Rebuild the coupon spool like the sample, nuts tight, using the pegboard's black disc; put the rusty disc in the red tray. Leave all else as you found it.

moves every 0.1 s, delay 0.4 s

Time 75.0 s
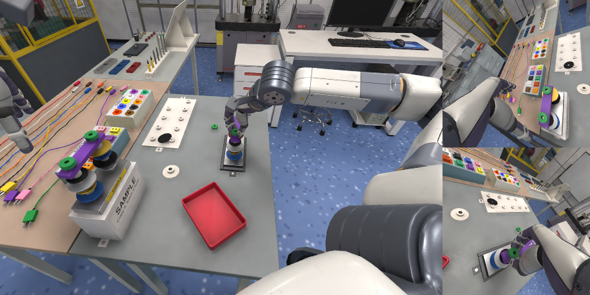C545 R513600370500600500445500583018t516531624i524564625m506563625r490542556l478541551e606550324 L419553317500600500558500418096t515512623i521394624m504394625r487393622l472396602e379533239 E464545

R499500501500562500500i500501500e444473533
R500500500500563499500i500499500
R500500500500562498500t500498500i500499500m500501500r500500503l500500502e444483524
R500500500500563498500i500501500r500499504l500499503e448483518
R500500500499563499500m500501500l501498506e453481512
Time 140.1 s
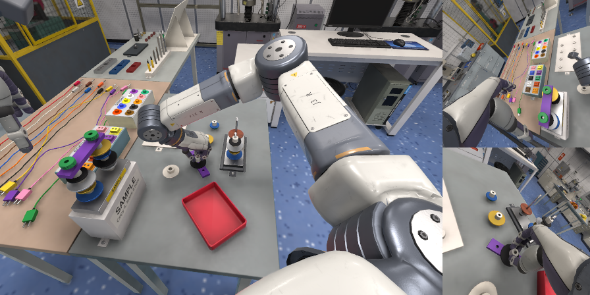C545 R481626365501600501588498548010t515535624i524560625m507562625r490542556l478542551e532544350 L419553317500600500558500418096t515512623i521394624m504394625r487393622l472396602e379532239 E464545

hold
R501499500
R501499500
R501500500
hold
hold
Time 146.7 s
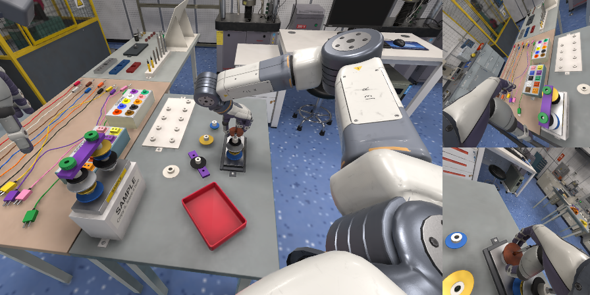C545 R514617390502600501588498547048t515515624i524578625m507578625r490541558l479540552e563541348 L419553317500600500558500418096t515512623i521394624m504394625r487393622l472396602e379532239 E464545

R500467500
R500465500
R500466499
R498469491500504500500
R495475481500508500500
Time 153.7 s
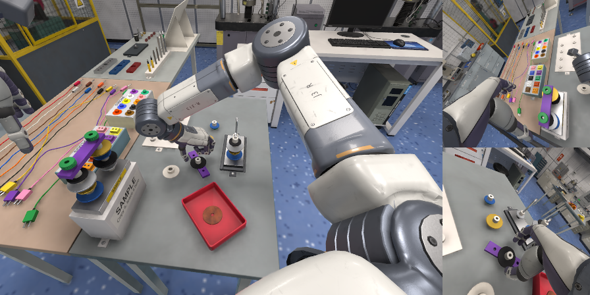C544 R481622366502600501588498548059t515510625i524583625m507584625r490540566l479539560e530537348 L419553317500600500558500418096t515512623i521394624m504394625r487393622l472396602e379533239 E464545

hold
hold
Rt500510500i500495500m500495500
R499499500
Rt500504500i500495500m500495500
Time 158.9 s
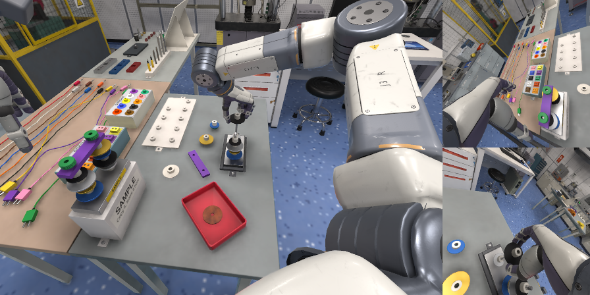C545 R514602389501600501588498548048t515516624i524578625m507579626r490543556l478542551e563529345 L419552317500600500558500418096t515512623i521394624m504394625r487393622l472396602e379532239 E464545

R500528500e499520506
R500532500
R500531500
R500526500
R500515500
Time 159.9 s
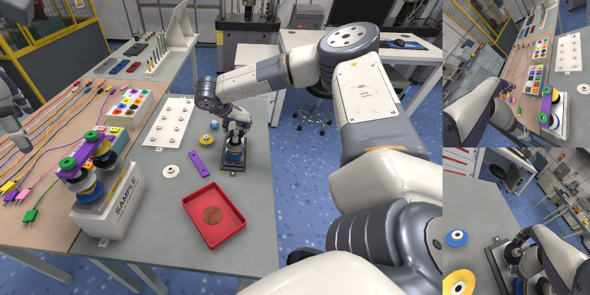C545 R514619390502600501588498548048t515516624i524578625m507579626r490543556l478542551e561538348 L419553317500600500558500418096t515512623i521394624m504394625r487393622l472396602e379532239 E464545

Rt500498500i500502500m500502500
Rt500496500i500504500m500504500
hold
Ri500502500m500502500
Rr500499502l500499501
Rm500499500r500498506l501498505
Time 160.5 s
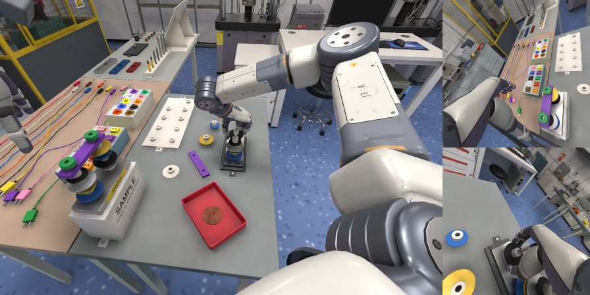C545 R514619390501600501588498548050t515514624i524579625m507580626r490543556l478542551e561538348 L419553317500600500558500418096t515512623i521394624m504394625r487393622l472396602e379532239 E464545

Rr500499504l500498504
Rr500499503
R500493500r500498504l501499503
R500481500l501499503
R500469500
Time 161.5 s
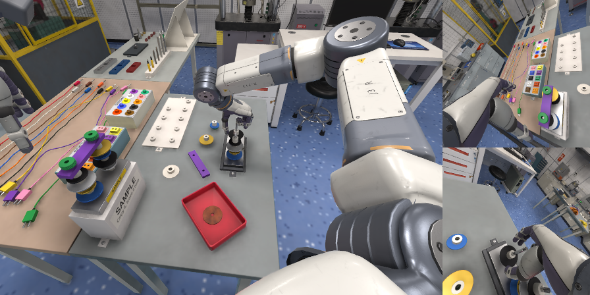C545 R514611390501600501588498548056t515511624i524582625m507582626r490539564l479538558e562536347 L419553317500600500558500418096t515512623i521394624m504394625r487393622l472396602e379532239 E464545

R485504518
R479519526e467506508
R475528532
R473532533501500500500
R474533533
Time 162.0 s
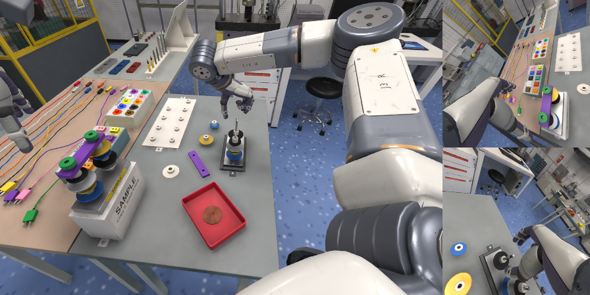C544 R512598392501600501588498548056t515511624i524582625m507582626r490540566l479539559e563531346 L419553317500600500558500418096t515512623i521394624m504394625r487393622l472396602e379532239 E464545

R475533532
R478530529
R482524522
R488516514
R495507507
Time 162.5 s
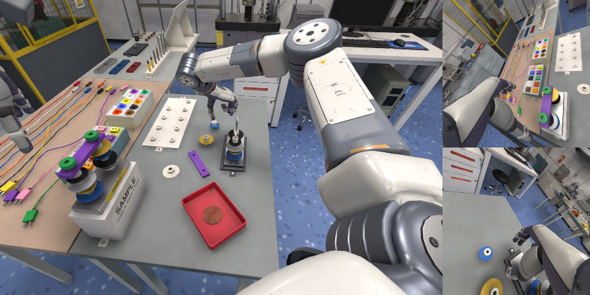C545 R501612407502600501588498547056t515511624i524582625m507582626r490540566l479539559e545537349 L419553317500600500558500418096t515512623i521394624m504394625r487393622l472396602e379532239 E464545

hold
hold
hold
R500511500t500501500
R500521500t500505500i499497500m500497499r500500499
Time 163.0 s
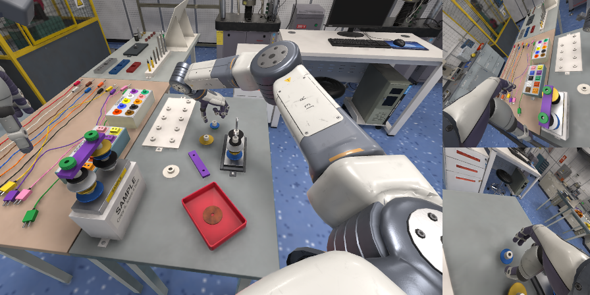C545 R494620415502600501588498548056t515511624i524582625m507582626r490540566l479539559e531547350 L419553317500600500558500418096t515512623i521394624m504394625r487393622l472396602e379532239 E464545

R500525500t500503500i499496500m500496500r499500500
R500520501t500505500m500497500r500500499
R500512500t500499500i500499500m499500500r500500501
Rt501500500m499500500
Rt500499500m500499500
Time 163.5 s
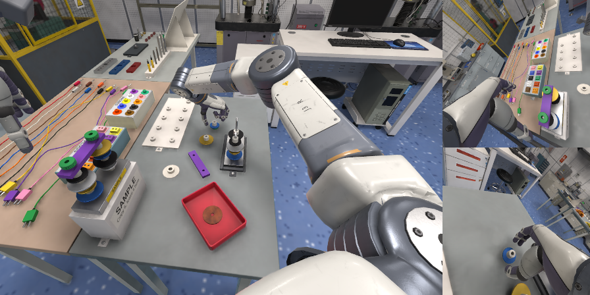C544 R494625415501600501588498547052t515514624i524581625m507581625r490540566l479539559e530549350 L419553317500600500558500418096t515512623i521394624m504394625r487393622l472396602e379532239 E464545

R500500500m501499500
hold
Rt500510500i500490500m500495500
R500500500500500499500
Rt500505500i500495500m500495500
Rt500499500i500499500m500495500
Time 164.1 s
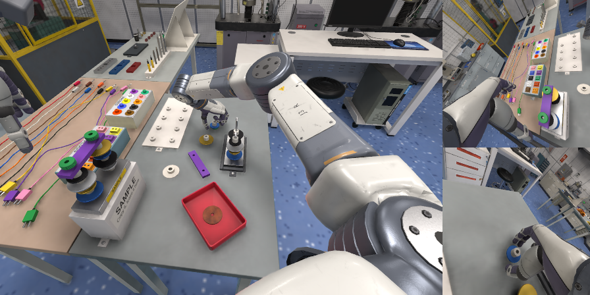C545 R494629415501600501588498548049t515515624i523579625m506579625r490540566l479539559e529552350 L419553317500600500558500418096t515512623i521394624m504394625r487393622l472396602e379532239 E464545

Rt500499500m500498500
Rt500506499i500496499r500500499
Rt501513498i499494499m500498499r500500497l501501498
Rt501511498
R500499500t501511498i499493499m500495499r500500497l501501497
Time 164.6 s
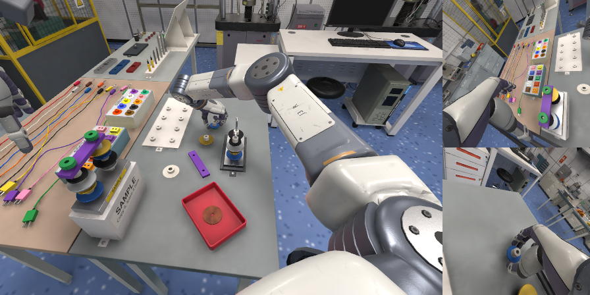C545 R494629415502600501588497548037t515520625i524572626m506572625r490540566l479539559e528552350 L419553317500600500558500418096t515512623i521394624m504394625r487393622l472396602e379532239 E464545

R500496500r500500497
R500490500r500500497l500500498
R500482500r500500497l500500498
R503474496
R507467491t501510498r500500497l500501498
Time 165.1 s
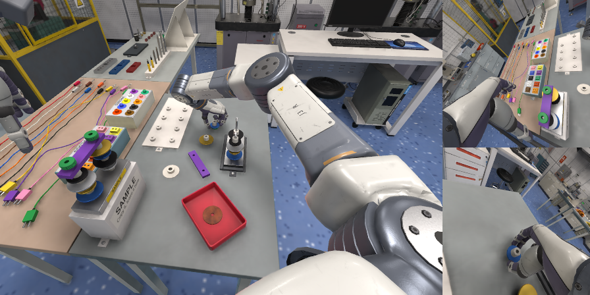C545 R494629415502600501588497548034t515523624i523571626m506572625r490540563l479540556e528552350 L419553317500600500558500418096t515512623i521394624m504394625r487393622l472396602e379532239 E464545

R514461483
R520456475
R524453470t501511498r500501498l500501498
R526452468t501512497i499492498m500495498e544467492
R526452467499500500500t501514497i499491498e543470489
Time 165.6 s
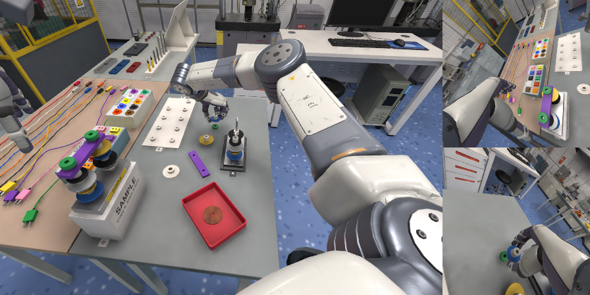C545 R496620413502600502588497548033t515523624i524571626m506571625r490540560l479540554e533546350 L419553317500600500558500418096t515512623i521394624m504394625r487393622l472396602e379532239 E464545

R526453467m500494498r499501499e541474487
R524459470t502515497
R520466476r500502499
R513478484
hold
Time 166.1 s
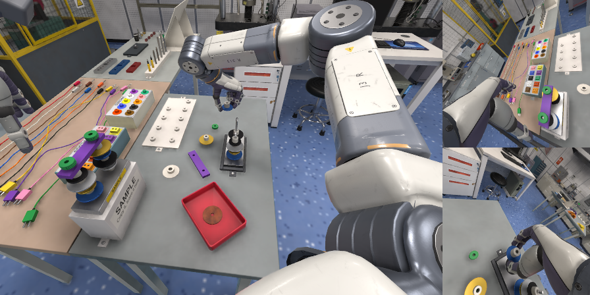C545 R508595398502600502588497548033t515522624i524570625m507571625r490541557l478541551e553530347 L419553317500600500558500418096t515512623i521394624m504394625r487393622l472396602e379532239 E464545

Rt501512498i499492499m499496499
R500500500t501510498i499494499m499497499r499500500
R500500500m500497499
R499501501
R495507507
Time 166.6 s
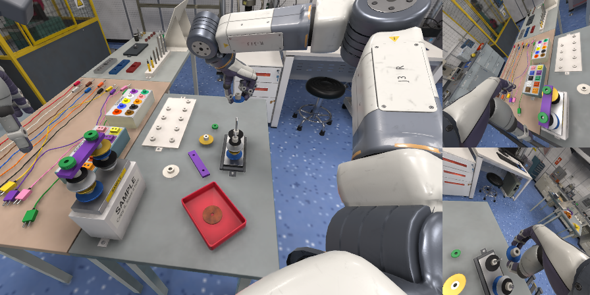C544 R514583390502600501588498548033t515523624i524570625m507571625r490543556l478541551e565524343 L419552317500600500558500418096t515512623i521394624m504394625r487393622l472396602e379532239 E464545

R489515514
R482525522
R477532528
R475536532
R474537533t501512498i500492498m500496499
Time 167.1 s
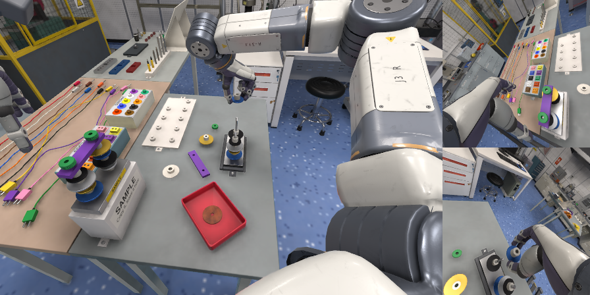C544 R513585391502600501588498548033t515522624i523571626m506571625r490543556l478541551e564525343 L419552317500600500558500418096t515512623i521394624m504394625r487393622l472396602e379532239 E464545

R474537532t501513497m500495499
R475535531t501515497i499491498
R479529526
R484522519
R492512510
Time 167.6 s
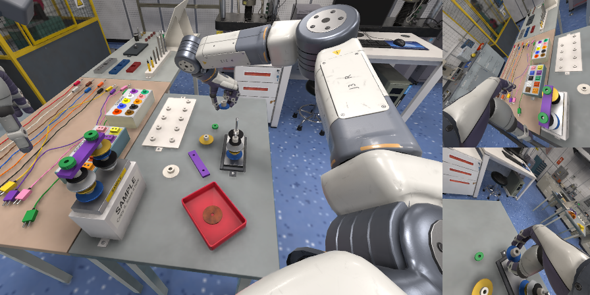C545 R504599404502600501588498548033t515522624i524571626m506571625r490543556l478541551e548532348 L419553317500600500558500418096t515512623i521394624m504394625r487393622l472396602e379532239 E464545

R497504504
hold
hold
hold
R501511500
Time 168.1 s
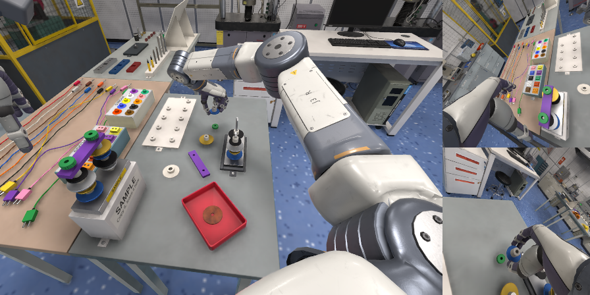C545 R495612415502600501588498548033t515523624i524570626m506571625r490543556l478541551e532542349 L419553317500600500558500418096t515512623i521394624m504394625r487393622l472396602e379532239 E464545

R502523500t502514497
R502534500
R500535500
R500531500
R500524500
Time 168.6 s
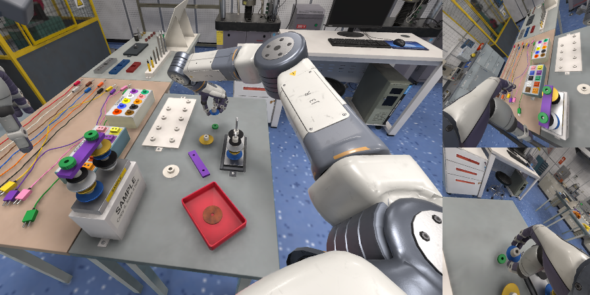C544 R495614415502600501588498548033t515523624i524570626m506571625r490543556l478541551e532543350 L419553317500600500558500418096t515512623i521394624m504394625r487393622l472396602e379532239 E464545

R500514500
R499505499500500501500
R500500500
hold
hold
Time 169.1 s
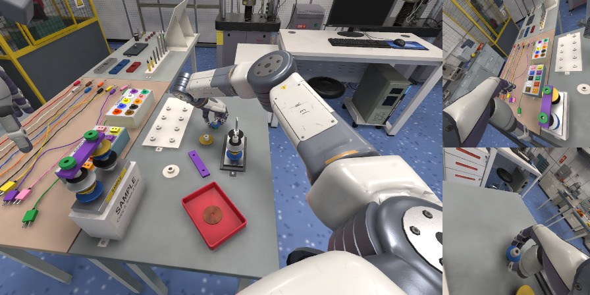C545 R495628415502600501588497548033t515523624i524570626m506571625r490543556l478541551e530551350 L419553317500600500558500418096t515512623i521394624m504394625r487393622l472396602e379532239 E464545

Rt501507499i499496499m500497499
Rt500499500i500499500m500499500
Rt500498500i500502500m500502500
Rt500496500i500504500m500505500
Rt500496500i500507500m500507500r500499502l500499501
Ri500505500m500504500r501497503l501497503
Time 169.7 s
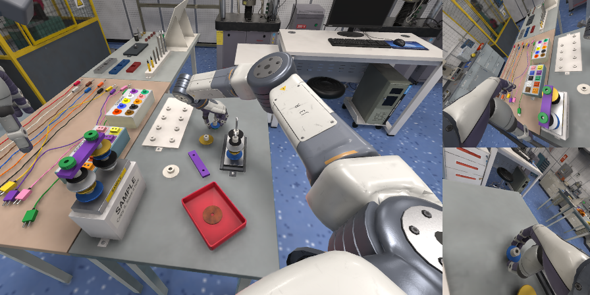C545 R495629415501600501588498548033t515522624i524571626m506571625r490543556l478541551e530552350 L419553317500600500558500418096t515512623i521394624m504394625r487393622l472396602e379532239 E464545

Ri500502500r500498506l501498505
Rr500499504l500499503
Rl500500502
Rr500500502l500501503
R499498500
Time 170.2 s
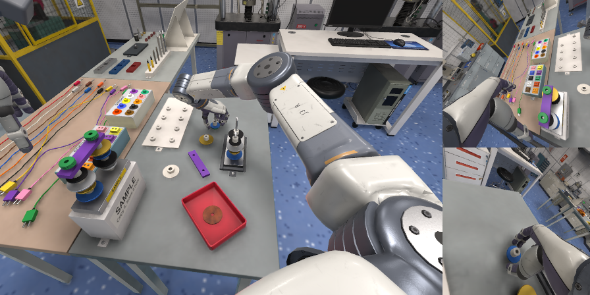C545 R495629415502600501588498548045t515517625i524577626m507577625r490541558l478540552e530552350 L419553317500600500558500418096t515512623i521394624m504394625r487393622l472396602e379532239 E464545

R499495500r500500502
R498493501r500500502l501500501
R499492501r500500502
R499494501r500500502l500499501
Rl500499501
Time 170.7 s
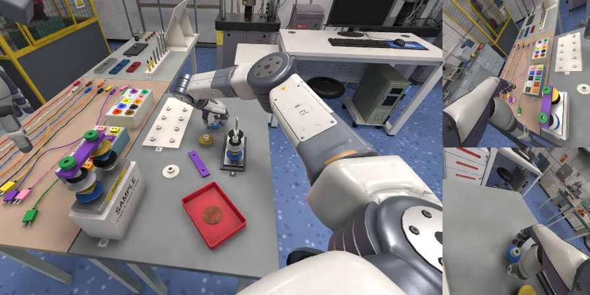C545 R495629415502600501588498548046t515516625i524577626m507577625r490540562l478539557e530552350 L419553317500600500558500418096t515512623i521394624m504394625r487393622l472396602e379532239 E464545

hold
hold
R499499501t500512500i500487500m500488500
hold
Rt500512500i500486500m500488500
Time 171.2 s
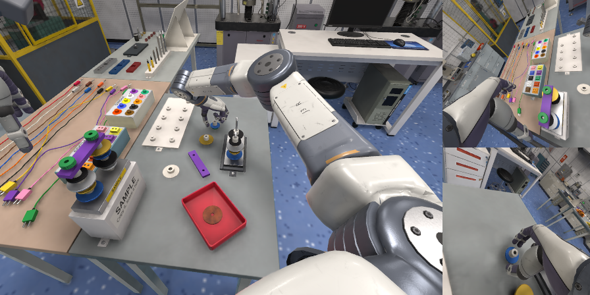C545 R494626415502600501588498548046t515516625i524577626m507577625r490540566l478539559e530551350 L419553317500600500558500418096t515512623i521394624m504394625r487393622l472396602e379532239 E464545

Rt500511500
R501501500t500504500i500494500m500495500
Rt500505500m500495500
Rt501503499i499496499m500497499
R500500500t501509497i499495498m500497498r500500498l501501498
Rt501509497r500500497
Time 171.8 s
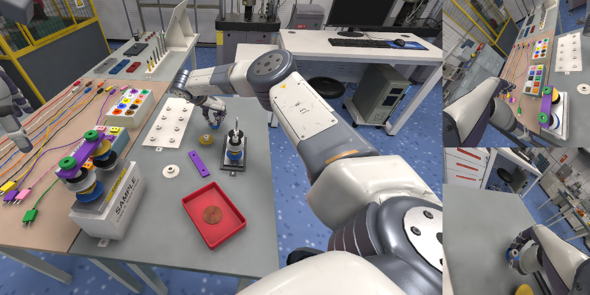C545 R494626415502600501588498548020t515529625i524563626m507565625r490540566l478539560e529551350 L419553317500600500558500418096t515512623i521394624m504394625r487393622l472396602e379532239 E464545

Rt501510497i499495499m499496499l501501497
Rt501510497r500500497
Ri499494498m499495498r500500497l500500498
Rm500495498l500500498
Rt501509498r500500497l500500498
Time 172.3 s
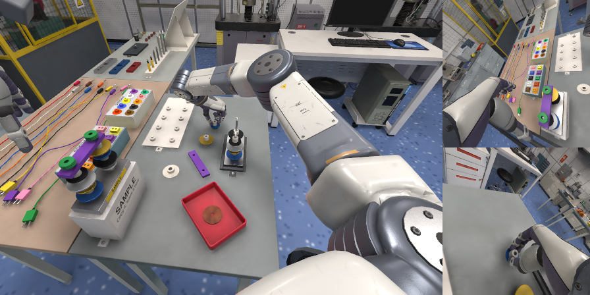C545 R494626415502600501588498548011t515533624i524558625m507561625r490540564l479540558e529551350 L419553317500600500558500418096t515512623i521394624m504394625r487393622l472396602e379532239 E464545

R500499499
R501497498r500501497l500501498
R501497498
Rt501509498i499496499m500496499r500501498l500501498
Rt501508498i499497499r500501499
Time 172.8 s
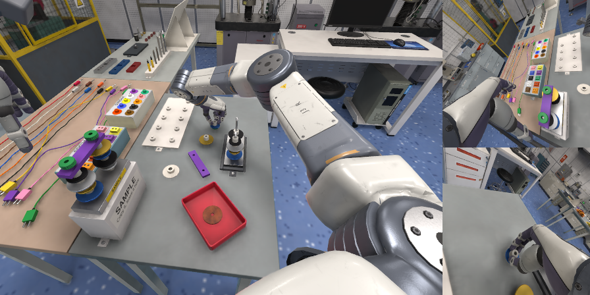C545 R494626415502600501588498548010t515534624i524558625m506561625r490540560l479540555e529551350 L419553317500600500558500418096t515512623i521394624m504394625r487393622l472396602e379532239 E464545

Rt501507498m500497499r500502499
Rt501506498r499501500
R500501500t500505498i500497499r500500501l501500501
R500503501m500498499r500499502l501499502
R500503501t501507498m500497499
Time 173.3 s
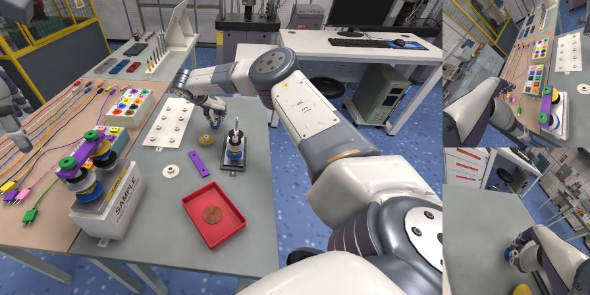C545 R495625415501600501588498548011t515533625i524558626m506561626r490541557l478541552e530550350 L419553317500600500558500418096t515512623i521394624m504394625r487393622l472396602e379532239 E464545

Rt501509498i499496499m500496498
Rt501511497m500495498r500501499l500501499
Ri499495499r500501498
Rl500501498
Rt501507498i499496499m500496499
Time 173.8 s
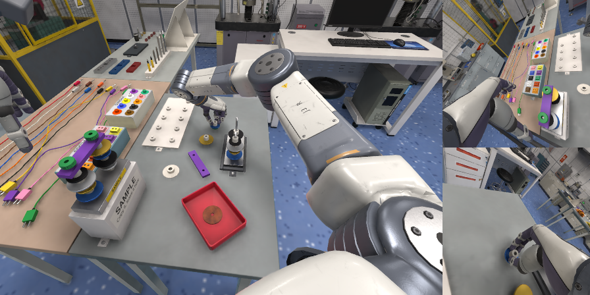C545 R495626415502600501588498548011t514533624i524558625m506561626r490541559l479540553e530550350 L419553317500600500558500418096t515512623i521394624m504394625r487393622l472396602e379532239 E464545

Rt500503499i500499499m500499499r500500501l500500501
Rt500499500i500502500m500501500
Rt500497500i500504500m500503500
Rt500495500i500505500m500505500
Rt501483500i500518500m500517500r500498503l501498503
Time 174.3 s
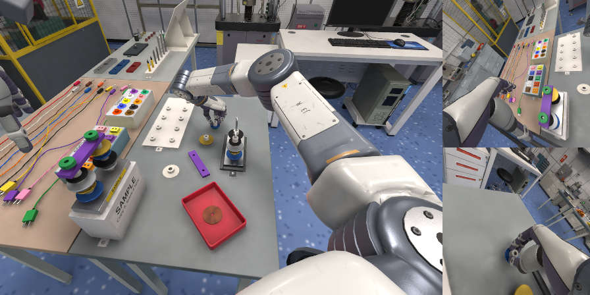C545 R495626415502600501588498548011t514534624i524558626m507561625r490542557l478541552e530550350 L419553317500600500558500418096t515512623i521394624m504394625r487393622l472396602e379532239 E464545

Ri500518500r500498504
Rm500510500r500499503l500500503
Rr500500502l500500503
Rr500500502
hold
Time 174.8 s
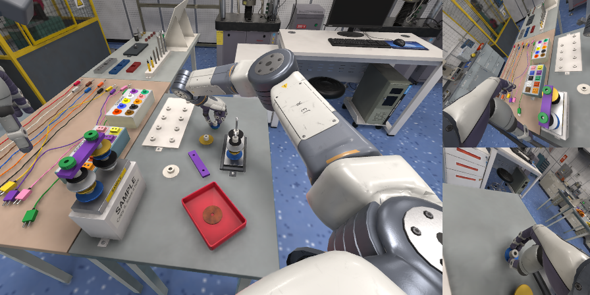C545 R495626415502600501588498548026t514526625i524565626m507569626r490542559l478541554e530550350 L419553317500600500558500418096t515512623i521394624m504394625r487393622l472396602e379532239 E464545

Rr500500502l500500501
Rr500500502l500500501
hold
Rr500500502
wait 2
R500499500
hold
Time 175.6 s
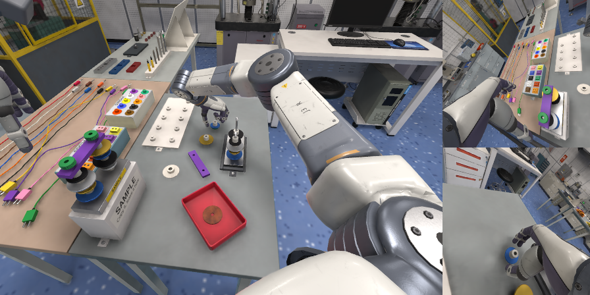C545 R495626415502600501588498548049t515515624i524579626m507579626r490540565l478540559e530550350 L419553317500600500558500418096t515512623i521394624m504394625r487393622l472396602e379532239 E464545

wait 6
R500503499
R500506499
R500509499
R500508499500500499500
R500506499
hold
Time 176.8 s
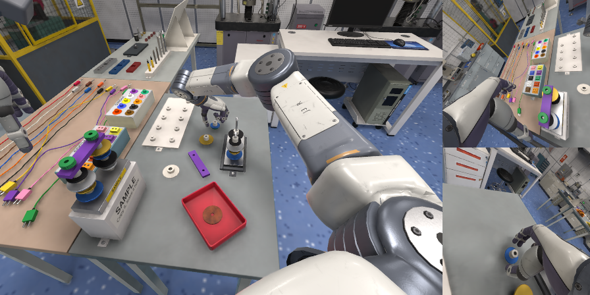C544 R495626415501600501588498548049t515515624i524579626m507579626r490540566l478540559e530550350 L419553317500600500558500418096t515512623i521394624m504394625r487393622l472396602e379532239 E464545

hold
hold
Rt500510500i500494500m499494500
R501499501
R501499501500500501500t500505500i500494500m500494500
